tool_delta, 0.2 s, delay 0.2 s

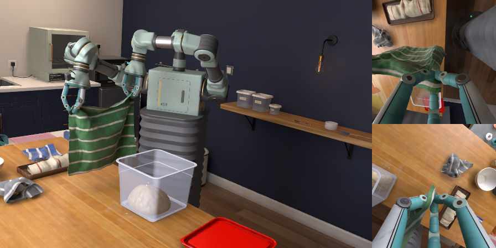R -408 352 1415, -12 96 -27, -76 9 65, 1, tips 0 -12 145, 6 3 144, -5 4 143. L -211 315 1612, -12 98 -13, 27 15 95, 0, tips 0 8 144, 6 -1 143, -8 -5 144. Base. Camera 1579, 2 25 97, 100 -9 0

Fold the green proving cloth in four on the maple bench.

R498497503502505504499t500509495i489494493m510494494 L495506527499500498499t500492496i489503494m512507493 B500500500
